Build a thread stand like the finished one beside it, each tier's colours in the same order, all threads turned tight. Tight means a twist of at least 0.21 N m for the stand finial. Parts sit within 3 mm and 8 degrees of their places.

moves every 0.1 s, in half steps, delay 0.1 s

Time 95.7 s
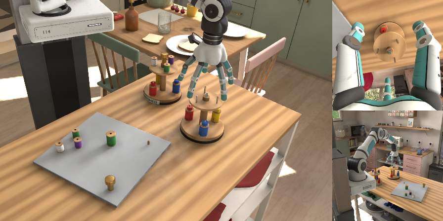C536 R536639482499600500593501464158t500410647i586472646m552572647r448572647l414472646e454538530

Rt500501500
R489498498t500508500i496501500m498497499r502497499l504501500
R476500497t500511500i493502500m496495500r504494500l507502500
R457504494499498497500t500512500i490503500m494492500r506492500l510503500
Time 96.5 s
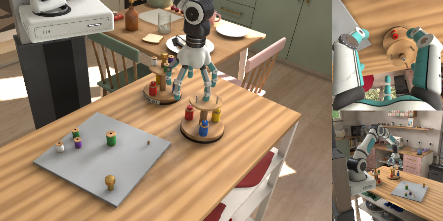C536 R521641480500600500594500467133t500426647i571477647m544560647r456561647l429477647e447531530

R408512485500490500500t500505500i489504500m493491500r506491500l511504500
R408512485499490502500t500506500i489504500m493491500r506491500l511504500
R408512485499490502500t500508500i489504500m493491500r507491500l511504500
R408512485502490501500t500508500i489503500m493491500r507491500l511504500
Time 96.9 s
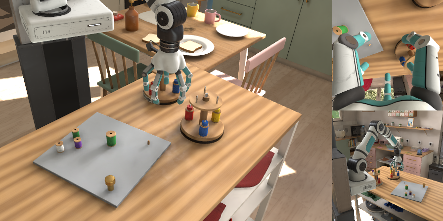C536 R502644476501600500597499474112t500432647i558481647m536550647r463550647l442481647e438523529

R406512484502490501500t500508500i489503500m493491500r507491500l511504500
R406512484499490502500t500509500i489504500m493490500r507491500l511504500
R408512485499490502500t500509500i489504500m493490500r507491500l512503500
R408512485500490500500t500509500i488504500m493490500r507490500l512503500
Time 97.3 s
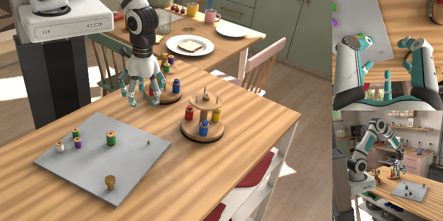C536 R482648473500600500598500482087t500443647i545485647m528539647r471540647l455486647e429518528

R406514484500490500500t500510500i488504500m493490500r507490500l512503500
R406512484500490500500t500510500i488504500m493490500r507490500l511504500
R408512485499490502500t500511500i489504500m493490500r507490500l511504500
R408512485499490502500t500511500i494502500m496495500r504495500l505502500
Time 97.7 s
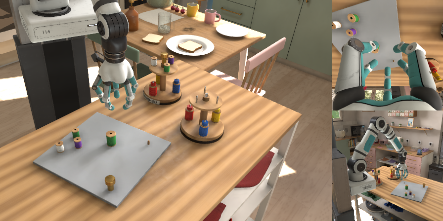C536 R462651469501600500599499489060t500455647i532490647m520528647r479528647l468490647e421515527

R408514485500490500500t500511500i495502500m496495500r504495500l505502500
R408520485500490500500t500511500r503496500
R411524485499490502500t500506499i498500499m499498499r502498499l502501499
R421532486499492502500t500504498i493502497m496494497r505493497l507502497
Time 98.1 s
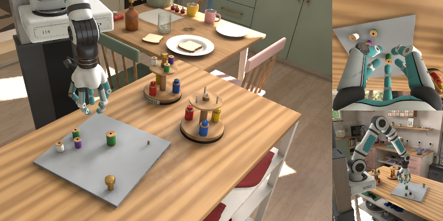C536 R442655466501600500600499497041t500469647i526492647m516522647r484522647l474492647e413514524

R434542489500494500500t500502500i499500500m500499500r500499500l501500500
R452548494500496500500i501500500r499500500l499500500
R470546495499498502500t500503500i497501499m498497499r502497499l503501499
R484538499499498502500t500508497i490503495m493491495r507491495l510503495
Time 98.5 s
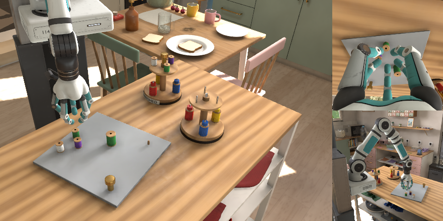C536 R430664463501600501600499501037t500471647i524492646m515520647r485520646l476492646e409517518

R493528500t500502500i501499501m501501500r499501501l499499501
R497518501t500500501r497504502
Ri507498503
Rl497499501
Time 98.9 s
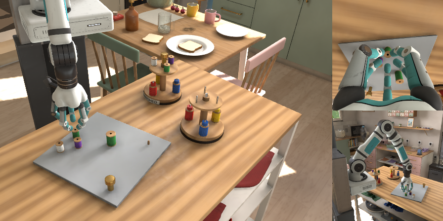C536 R428670463500600500600500502033t500474646i523492646m514519646r486519646l477492646e410520513

hold
hold
R499510502
R499522502
R500528500
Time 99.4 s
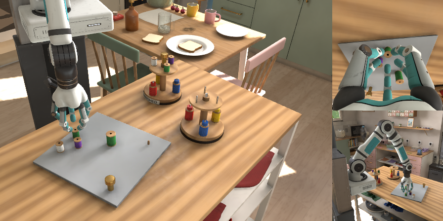C536 R428671463500600500600500502036t500474647i525492647m515521646r485521647l476492646e410521512

R500530500
R499526502
R498518503
hold
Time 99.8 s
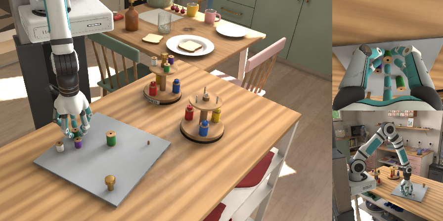C536 R429678463500600500600500502036t500474647i525492647m515521646r485521647l476492646e412525508

R497500501
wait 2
Rt500502500i498501500m499499500r501499500l501501500
Rt500505500i495502500m497497500r503496500l504502500
Rt500505500
